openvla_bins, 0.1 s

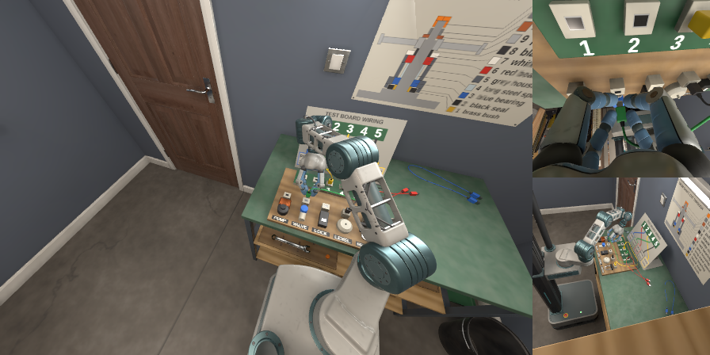R 179 54 737, -8 96 28, 43 29 -85, 26, tips 0 -21 155, 18 0 155, 0 24 157, -23 0 157. Base. Head 20 52. Camera 707, 0 -61 -79

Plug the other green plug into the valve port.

129 130 131 128 128 128 17 128 128 128 128 128 128 128 128 128 128 128 128 128 128 128 128 128
